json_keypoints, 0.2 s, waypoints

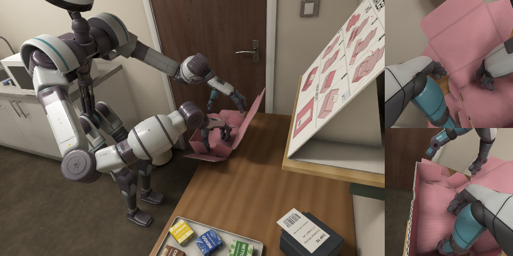R 708 -38 862, 0 0 -100, 49 87 0, 76, tips 21 9 153, 30 105 154, 6 106 154. L 713 115 948, 0 0 -100, -100 -7 0, 119, tips 21 22 147, 30 -138 149, 6 -138 150. Base. Camera 1068 -832 1576, -42 70 -58, 90 40 -16
{"right": {"points": [707.6, -39.0, 982.3, 684.0, -80.6, 862.1, 731.1, 3.6, 862.5], "thumb": [20.9, 8.8, 152.9], "index": [29.7, 105.4, 154.3], "middle": [5.7, 105.8, 153.7]}, "left": {"points": [712.8, 115.4, 1068.1, 643.8, 110.2, 947.9, 782.5, 119.6, 948.2], "thumb": [21.3, 21.9, 147.1], "index": [30.3, -137.7, 148.6], "middle": [5.7, -138.3, 150.2]}, "base": [0.0, 0.0, 0.000]}

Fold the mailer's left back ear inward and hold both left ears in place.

{"right": {"points": [707.3, -40.2, 967.4, 684.2, -80.8, 847.2, 730.2, 1.4, 847.5], "thumb": [21.1, 11.6, 153.3], "index": [29.9, 105.5, 154.5], "middle": [5.6, 105.9, 154.0]}, "left": {"points": [715.1, 115.7, 1062.7, 645.6, 110.9, 942.9, 784.2, 120.6, 942.6], "thumb": [21.3, 21.8, 146.9], "index": [30.2, -137.8, 148.5], "middle": [5.8, -139.0, 150.0]}, "base": [0.0, -0.1, 0.000]}
